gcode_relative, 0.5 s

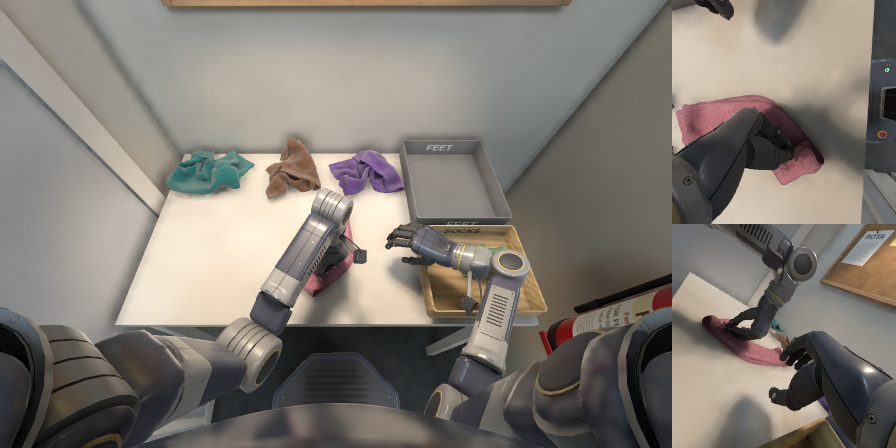R 407 -160 883, 29 50 -82, 42 70 57, 45, tips 15 16 124, 21 77 125, 4 77 125, -12 77 121, -28 79 109. L 375 38 829, -38 53 -75, -44 62 66, 0, tips 14 -40 125, 21 -46 124, 4 -50 126, -13 -47 122, -28 -49 109. Base. Head 0 58. Camera 102 -1 1508, 53 0 -85, 0 -100 0

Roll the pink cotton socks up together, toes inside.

T1 G91 G1 X0.0 Y0.0 Z0.0 A0.0 B0.0 C0.0 S45.5
T2 G91 G1 X1.7 Y-2.0 Z2.0 A-3.5 B-2.6 C0.0 S12.8
T2 M100 (thumb) -1.2 21.1 3.8
T2 M100 (index) 0.9 -20.1 3.6
T2 M100 (middle) -0.8 -15.6 1.9
T2 M100 (ring) 0.5 -11.4 -0.1
T2 M100 (little) -0.4 -13.1 0.1
